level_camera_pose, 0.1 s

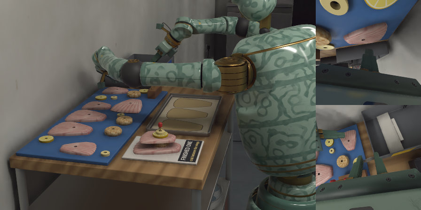R -28 469 1953, -62 75 23, 35 0 94, 29. L -192 535 1906, 10 64 76, -85 -33 40, 0. Base. Camera 601, 0 32 95, 100 1 0
R493617738438575523535500594029 L452634727510564576415467540000 B500500500

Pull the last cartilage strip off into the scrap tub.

R505621748443578525540500592024
